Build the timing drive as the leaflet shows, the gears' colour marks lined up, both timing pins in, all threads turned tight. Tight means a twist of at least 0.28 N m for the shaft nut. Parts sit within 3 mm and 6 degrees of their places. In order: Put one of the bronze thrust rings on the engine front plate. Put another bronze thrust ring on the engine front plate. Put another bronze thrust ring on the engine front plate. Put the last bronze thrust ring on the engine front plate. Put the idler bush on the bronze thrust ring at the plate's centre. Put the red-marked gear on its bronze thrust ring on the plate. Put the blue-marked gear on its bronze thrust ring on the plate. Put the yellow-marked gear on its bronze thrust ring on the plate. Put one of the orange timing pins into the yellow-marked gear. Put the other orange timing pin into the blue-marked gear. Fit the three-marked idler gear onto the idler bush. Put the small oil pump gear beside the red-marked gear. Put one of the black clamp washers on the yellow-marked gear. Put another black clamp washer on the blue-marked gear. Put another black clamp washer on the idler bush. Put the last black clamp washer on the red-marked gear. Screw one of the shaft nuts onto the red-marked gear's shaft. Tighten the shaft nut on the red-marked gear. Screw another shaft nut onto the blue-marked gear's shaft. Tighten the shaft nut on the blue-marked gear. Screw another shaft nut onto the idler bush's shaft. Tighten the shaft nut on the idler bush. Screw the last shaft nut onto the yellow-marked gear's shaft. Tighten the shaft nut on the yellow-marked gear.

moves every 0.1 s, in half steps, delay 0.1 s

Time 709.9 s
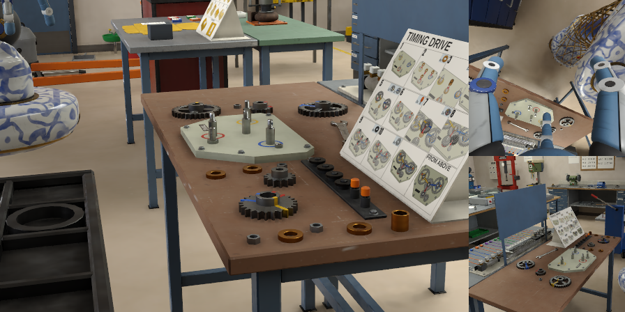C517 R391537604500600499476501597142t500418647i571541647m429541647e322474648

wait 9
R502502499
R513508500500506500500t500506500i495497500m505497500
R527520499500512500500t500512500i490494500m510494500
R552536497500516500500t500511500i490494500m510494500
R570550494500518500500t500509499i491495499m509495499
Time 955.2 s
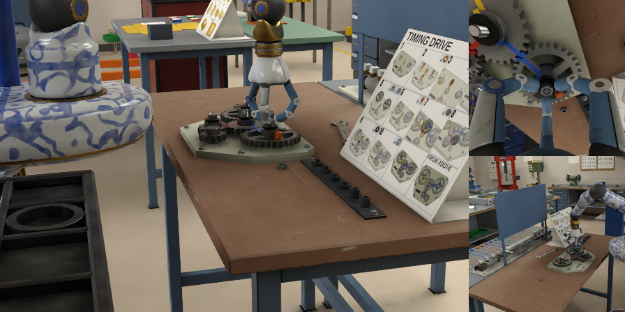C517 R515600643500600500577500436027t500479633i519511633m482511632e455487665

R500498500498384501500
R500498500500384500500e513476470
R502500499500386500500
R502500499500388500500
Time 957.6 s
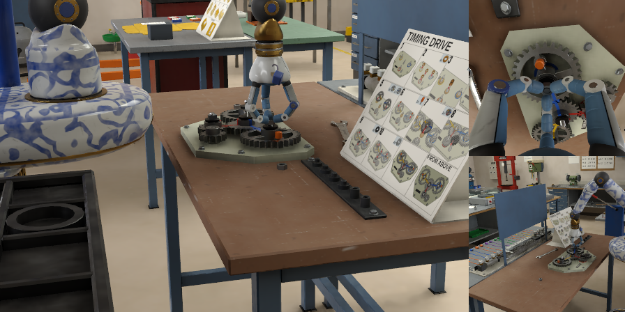C517 R515600643500600500408500540014t500485631i513507632m487508632e467472634

R500500500500598500500i496499498
R500500500500612500500e488508538
R500502500500614500500
R500502500500616500500
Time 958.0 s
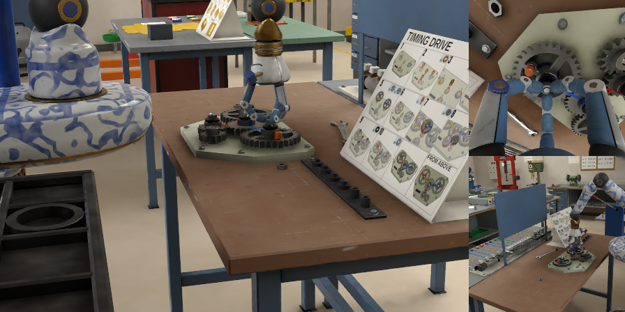C517 R515599643500600500457500590014t500485632i513507632m487508632e464473640

R500502500500616500500m503497498e485516541
R501502502500614500500
R501500502500614500500
R502502499500614500500i496498498e486520539
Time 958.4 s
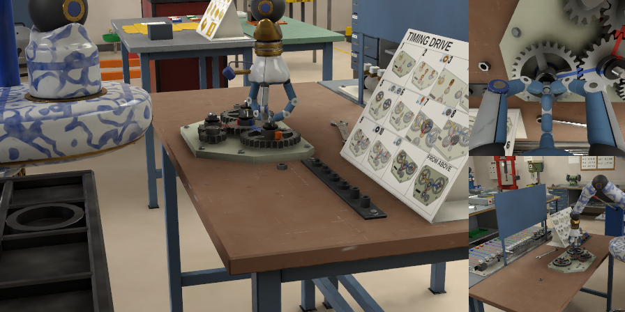C517 R515599643500600500538500592014t500485632i512507632m487507632e461476648

R502502499500614500500i496498497m504498497
R500502500500614500500t500503499i495497497m505497497
R500500500500614500500t500504498i494497496m506497496e485524537
R500500500500616500500
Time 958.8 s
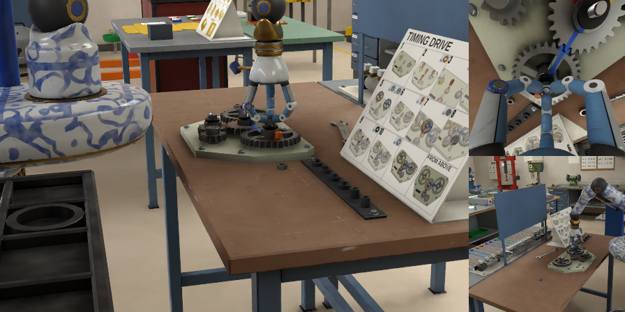C517 R515599643500600500594500534014t500485632i513507632m487507632e458480655

R500500500500616500500t500505497i493496495m507496495
R500500500500614500500e487528534
R500500500500614500500
R500500500499614498500
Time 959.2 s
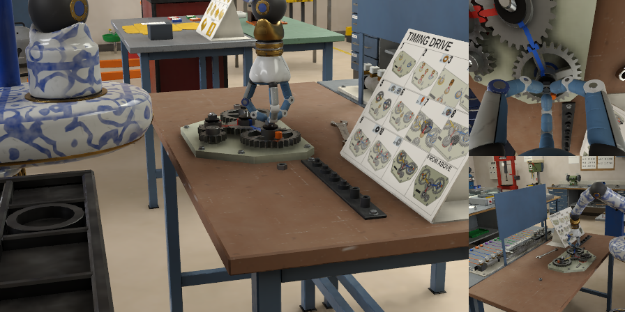C517 R515599643500600500588500452014t500485632i512507632m487507632e456485663

R500500500499614498500e487528528
R501500502500616500500
R501500502500616500500e488530527
R501500502500614500500
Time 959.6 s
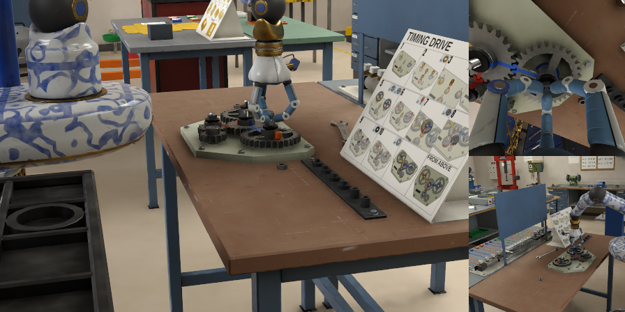C517 R515600643500600500523500403014t500485632i512508632m487508632e453491668

R501500502500614500500e489528523
R501500502502614499500i493494494m508494494
R501500502500610500500t500503498i495495496m506496496e490526519
R501500502500586500500t500501500i498498499m502498499
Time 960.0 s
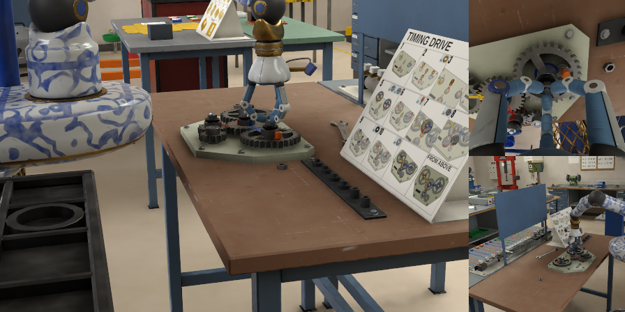C517 R515600643500600500444500417014t500486632i512508632m487508632e451496673

R499500503500556500500t500499500i501500500m499500500
R501500502500512500500t500498500i501501500m499501500
R501502502500472500500t500497500i501501500m498501500
R500502500500430500500t500497500i502501500m497502500e504488492
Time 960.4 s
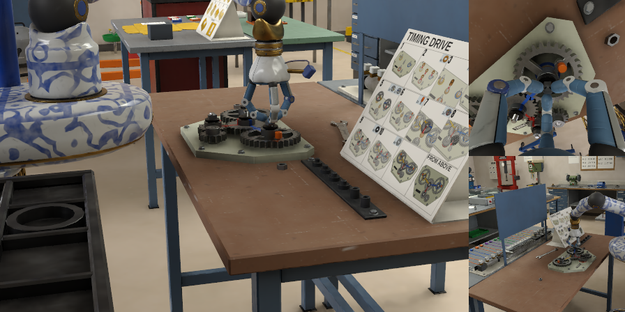C517 R515600643500600500423500436016t500484632i514509632m486508632e450499674

R499500498500400500500t500495500i504502500m496502500
R499500498498388501500i505502500e507478485
R500500500500386500500i504501500
R500500500500384500500i502500500e508474480
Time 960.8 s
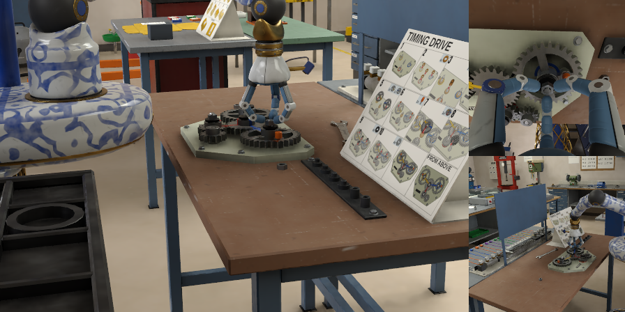C517 R515600643500600500483500401025t500479632i518511632m482510632e452495672

R499498498500386500500t500499501
R500498500500386500500
R500500500500386500500e511476477
R500500500500384500500
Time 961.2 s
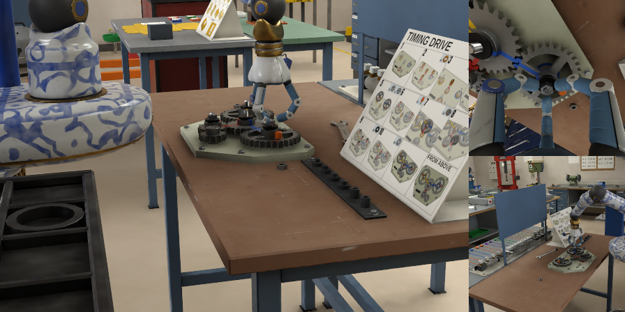C517 R515600643500600500562500421027t500478633i519511632m482510632e454489667

R500500500500384500500
R499498498500386500500e511474471
R499498498500386500500
R500500500500386500500
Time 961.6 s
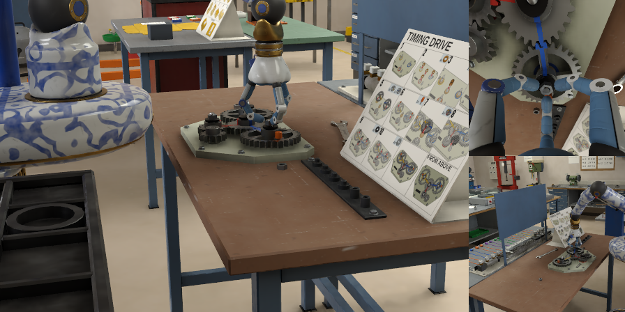C517 R515600643500600500600500493027t500478633i519511632m482510632e456484661

R500500500500384500500e512478468
R500500500500386500500
R500500500500386500500
R500498500500386500500
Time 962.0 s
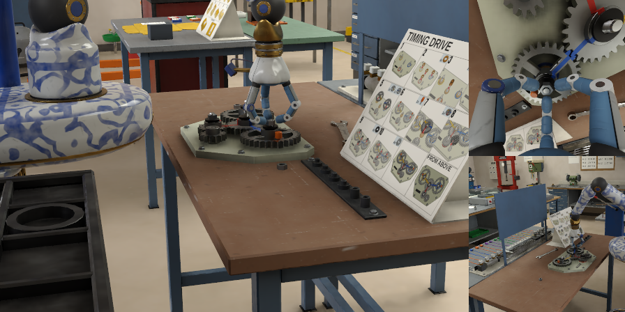C517 R515600643500600500572500570027t500478633i519511632m482510632e459479654

R500498500500386500500e512484468
R500500500498386501500
R499500498497386499500
R499500498500386500500
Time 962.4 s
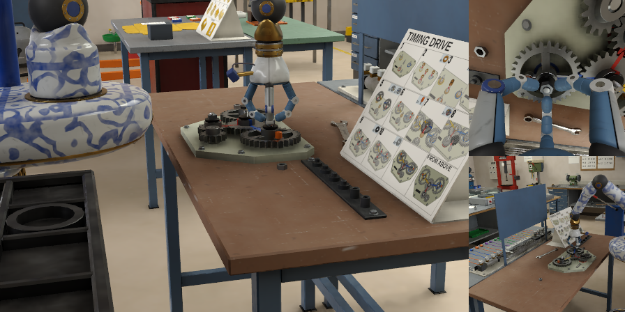C517 R515600643500600500496500600027t500478633i519511632m482510632e462475647

R500498500500386500500e515488463
R500500500500386500500
R500500500500390500500t500503500i498499501m502499501
R499500498500414500500t500506500i496498501m504498501e508496474
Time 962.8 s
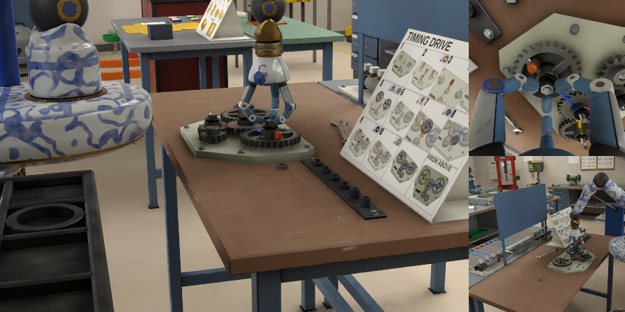C517 R515600643500600500423500564027t500478633i519511632m482510632e465473638

R500498500500444500500i496498500
R498498501500472500500t500504500i495497500m505497500
Rt500504500i495497500m505497500
Rt500499500i495497500m505497500
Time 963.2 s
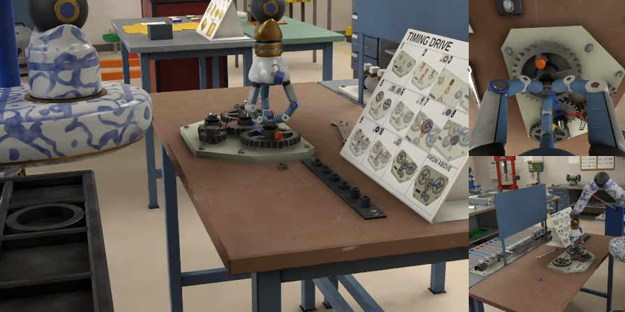C517 R515600643500600500406500533016t500484633i514508633m486508633e466472634

Rt500500499i498499498m502498498
R500502500500504500500t500503497i495497495m505497495
R502502499500520500500i495498496
R502502499500542500500i496498498
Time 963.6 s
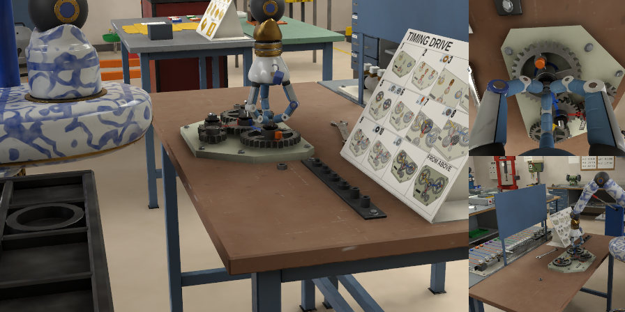C517 R515600643500600500406500535014t500484632i513507632m487507633e466472634

R500502500500574500500i496498498m505497497
R500502500500600500500e489508536
R500502500500614500500
R500502500500616500500
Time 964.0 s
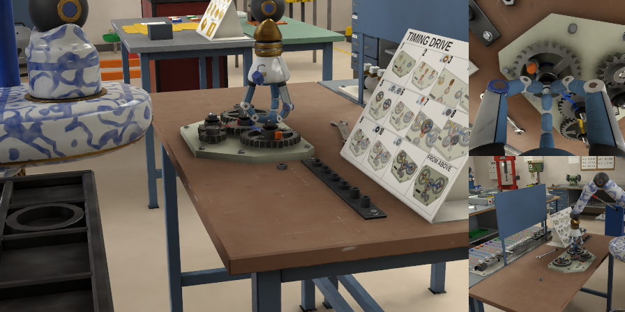C517 R515600643500600500441500580014t500485632i513507632m487507633e465473639

R500502500500616500500e487516541
R500502500502616499500
R500502500502618499500
R500502500500616500500e485522541
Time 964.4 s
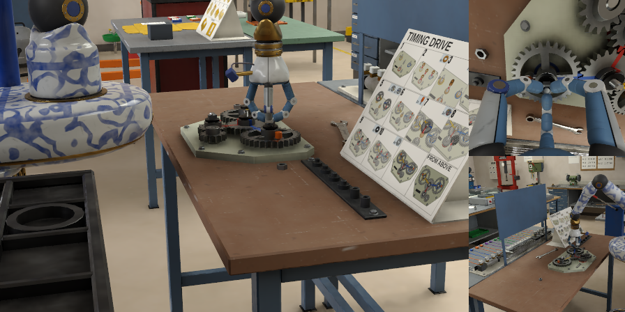C517 R515600643501600500520500598014t500485632i513507632m487507633e462475647

R500502500501616502500
R500502500500616500500
R500502500500616500500e485524541
R499502503500618500500
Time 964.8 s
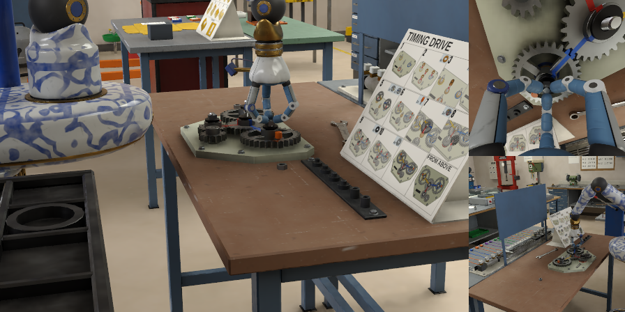C517 R515600643500600500586500551014t500485632i513507632m488507632e459479654

R499502503500616500500i495497497m505496497
R498502501500616500500e487528534
R499502503502616499500t500504498i494497496m507496495
R499502503502616499500e486530533
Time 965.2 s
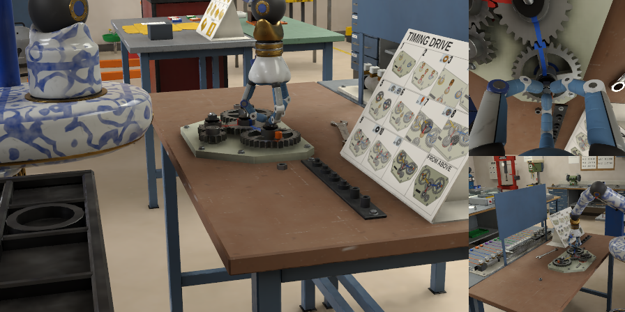C517 R515600643500600500595500469014t500485632i512507632m487507633e456484662

R499502503500614500500t500505498i493496495m509495494
R499502503500614500500
R501502502500616500500t500505497i492495494m510494493e488530527
R501502502500616500500
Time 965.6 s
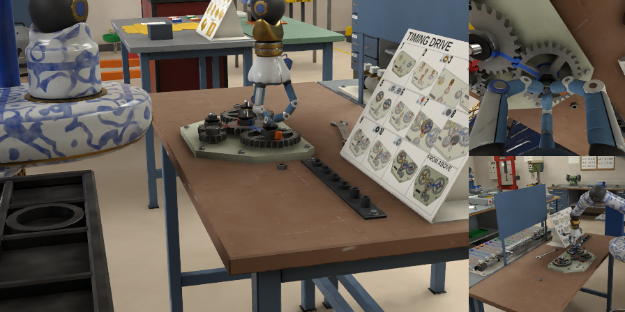C517 R515600643500600500541500409013t500485632i512507632m487508633e453490667

R499502503500616500500e490530525
R499502503502616499500
R499500503500616500500e490530520
R501500502500612500500t500504498i494496496m507495495
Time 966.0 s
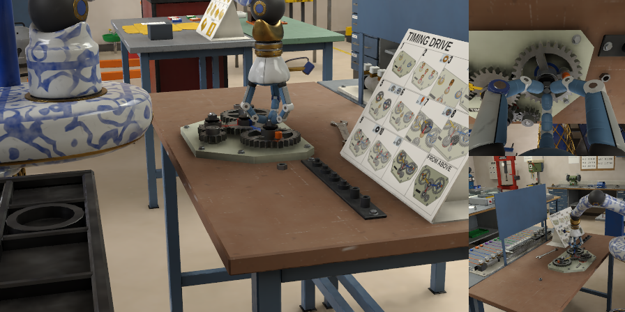C517 R515600643500600500460500408013t500485632i513507632m487508633e451495672

R501500504500590500500t500501499i498499498m503498498
R501502502500558500500t500499500i501500500m499500500
R501502502500514500500t500498500i501501500m498501500e498508505
R501502502500472500500t500497500i502501500m497501500
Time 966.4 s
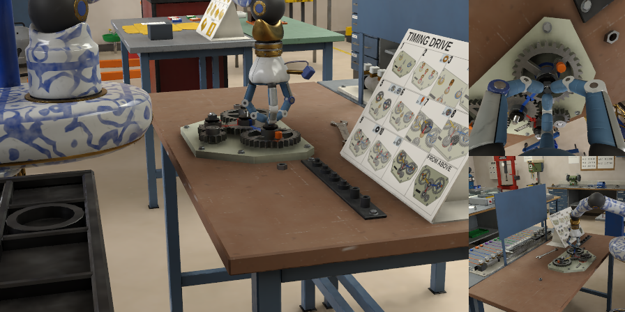C517 R515600643500600500418500443014t500485632i513508632m487508633e450499675

R501502502500430500500t500497500i502501500m497502500
R500500500500402500500t500495500i505502500m495503500e506480487
R500498500500388500500i505502500m496502500
R499500498500384500500e509476482
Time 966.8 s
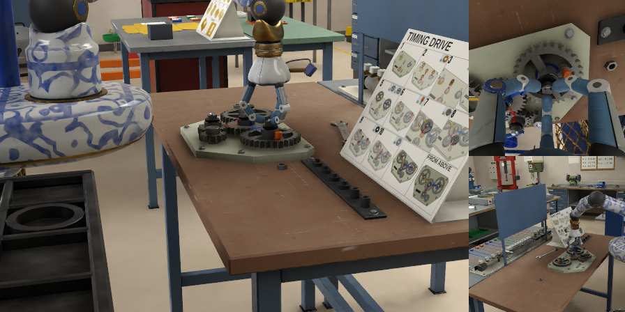C517 R515600643500600500459500409024t500480632i517510632m483510633e451497673

R500500500500384500500i501501500
R500500500500384500500t500500501
R500498500500386500500i499500500e510474480
R499498498500386500500
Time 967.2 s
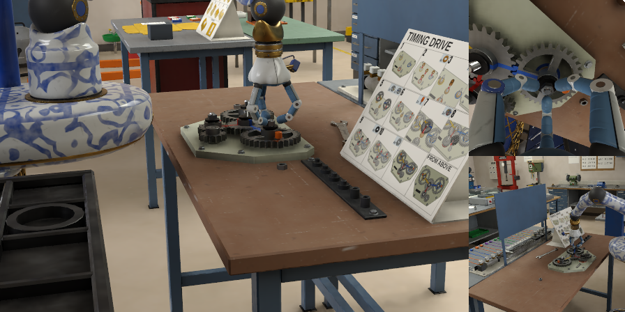C517 R515600643500600500541500409028t500479632i519511632m481511633e453491669

R500500500500386500500
R500500500500386500500e512474473
R500498500500384500500
R499498498498384501500
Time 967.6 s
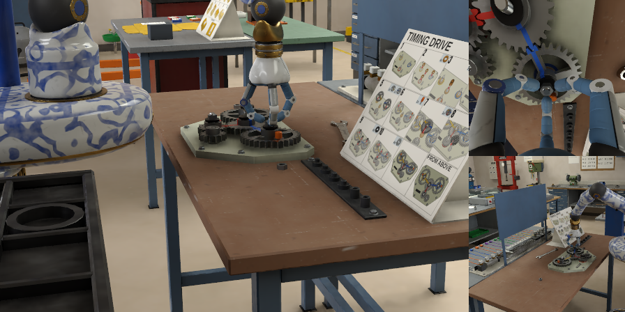C517 R515600643500600500595500469027t500479633i518511632m481511633e455486664

R499500498500386500500e511478471
R500500500500386500500
R500500500500386500500
R502498499500386500500
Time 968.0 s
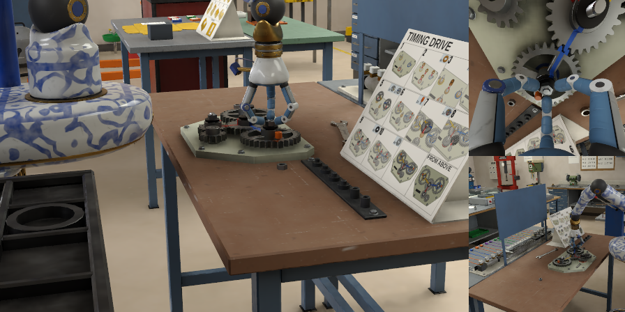C517 R515600643500600500587500550027t500479633i518511632m481511633e458481657

R499500498500384500500e514480467
R500500500500384500500
R500500500498386501500
R502498499500386500500
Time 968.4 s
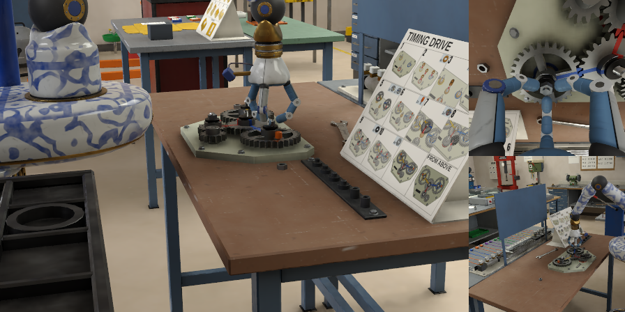C517 R515600643500600500521500598027t500479633i518511632m481511633e461477650

R499498498500386500500e513486464
R499500498500386500500
R498500501500386500500
R500500500500390500500t500503500i498498500m502499500
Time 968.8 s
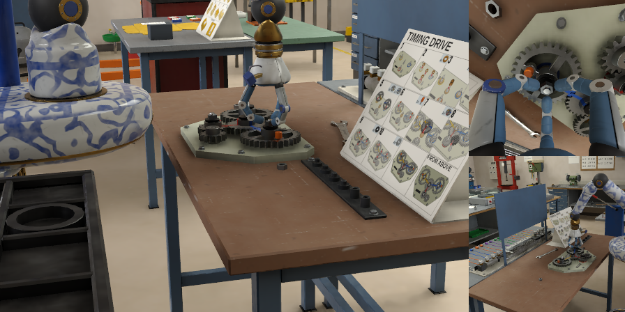C517 R515600643500600500441500581027t500479633i518511632m481511633e464474642

R500498500500416500500t500505500i496497500m504498500e507494476
R500500500500444500500t500505500m504498500
R498500501500472500500t500504500i496498500m504497500
Rt500504500i496498500m504497500
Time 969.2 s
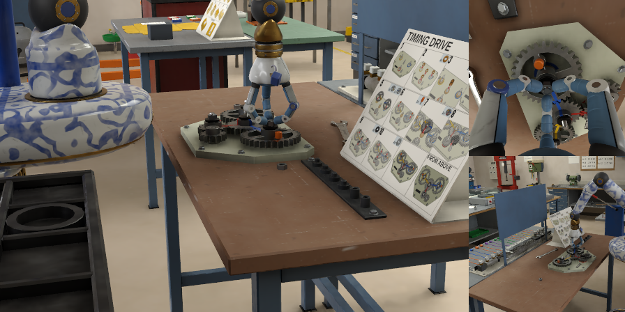C517 R515600643500600500407500538018t500484633i515509632m485509633e466472636

Rt500499500i496498500m504497500
R500500500500500500500t500500499i499500499m501500499
Rt500503497i497498497m504498497
R500500500500504500500t500505497i496498496
R500500500500522500500t500504498i496497497
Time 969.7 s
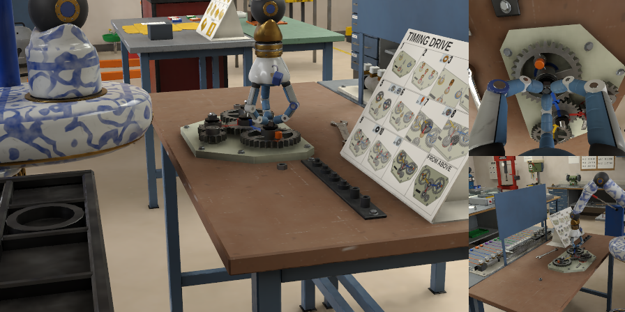C517 R515600643500600500407500537014t500485632i513508632m487507632e466472635

R500502500500546500500
R500502500500578500500t500503499i496498498
R500502500500602500500e487510536
R500502500500614500500i496497498
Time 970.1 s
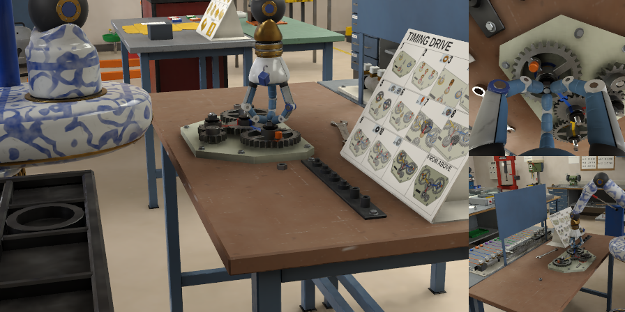C517 R515600643500600500430500571014t500485632i513508632m487507632e465473638

R500502500500616500500m504497498
R500502500500616500500e485516541
R500502500500616500500
R498502501500616500500
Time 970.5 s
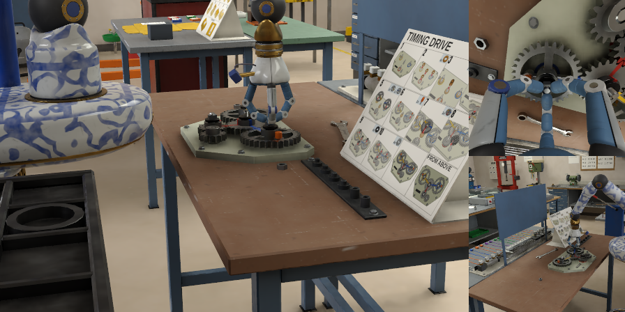C517 R515600643500600500505500600014t500485632i513507632m488507632e462475646

R500502500500616500500e487520541
R500502500500618500500
R499502503500618500500i495497497m504496497e484524539
R499502503502616499500t500504498i494497496m505496496
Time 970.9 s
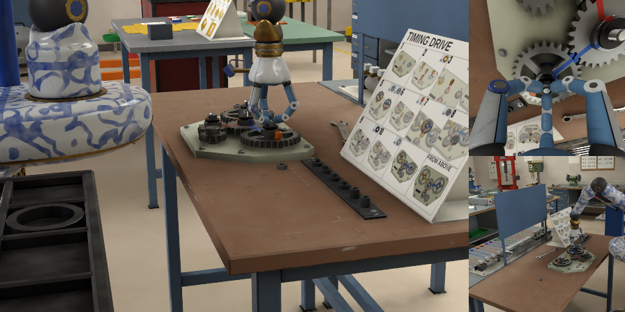C517 R515600643500600500578500563014t500485632i513507632m487507633e459479654

R499502503502616499500e485526537
R501502502500616500500t500505497i493496495m507495495
R501502502500618500500
R501502502500616500500t500506496i492495494m509494493e486528533
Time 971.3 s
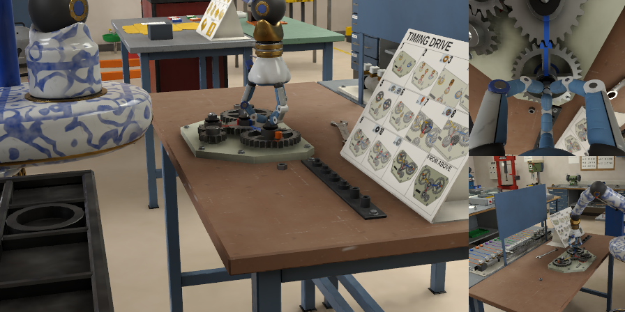C517 R515600643500600500599500484014t500485632i512507632m487507632e456484661

R499502503500614500500
R499502503500614500500t500507495i491494493m510494492e487530530
R499502503500614500500
R501502502500608500500t500508495i490493492m511492491e488528526
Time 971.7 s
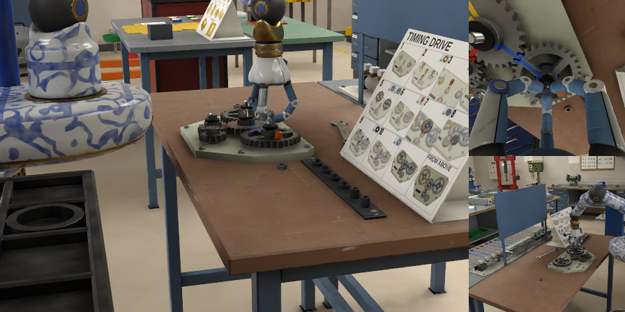C517 R515600643500600500554500416014t500485632i513507632m487507632e454490667

R501502502500598500500i489493491m512492490
R499502503500582500500
R499502503500562500500t500509494i488492490m513491489
R499502503500546500500t500510494i487491490m514491489e493514511
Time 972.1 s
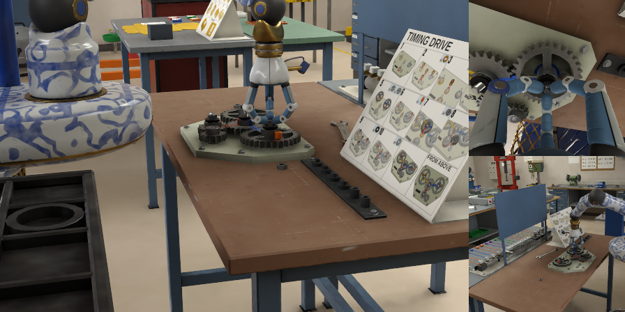C517 R515600643500600500491500400014t500485632i513508632m487507632e452494671

R501502502500534500500i486491489m514490488
R501502502500528500500
R501502502500526500500t500511493i485490488m516490487
R499502503500524500500i484490487m516489486
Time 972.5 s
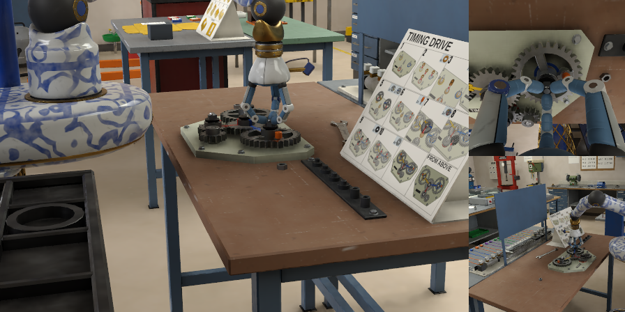C517 R515600643500600500467500406013t500486632i513507632m487507632e451496672

R499502503500524500500t500512492i484490486m517489485
R501502502500524500500i483489485
R501502502500526500500t500513492i482489485m518488484e496510508
R501502502500526500500
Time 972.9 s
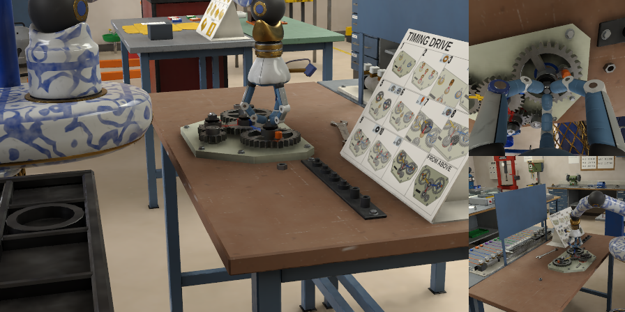C517 R515600643500600500451500413014t500486632i513507632m487508632e451497673

R501502502500524500500
R501502502500518500500
R501502502500514500500
R501502502500510500500
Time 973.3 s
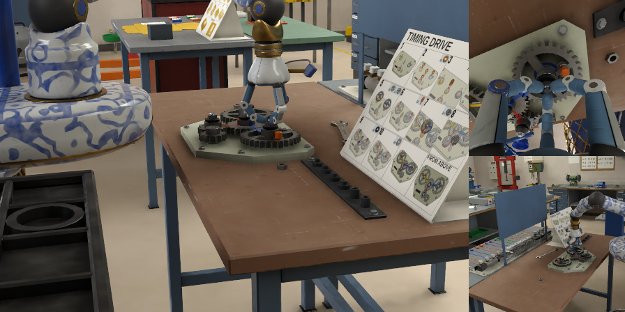C517 R515600643501600500439500421014t500485633i514507633m488508633e450498674

R501502502500510500500
R501502502501510502500
R501502502503510501500t500514490i480490483m516486483
R503502501502510499500
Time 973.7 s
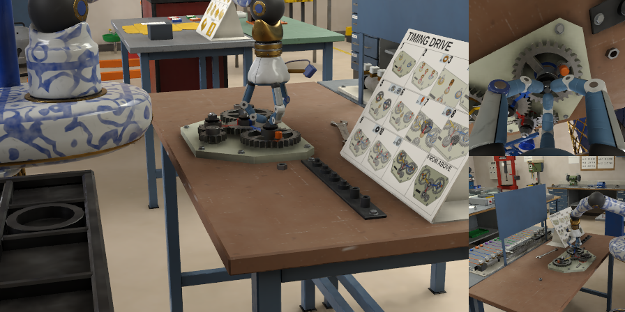C517 R515600643500600500434500425014t500485633i515507633m489509633e450498674

R503502501500510500500
R503502501500510500500
R503502501500510500500
R501502502500510500500i479491483m515484483
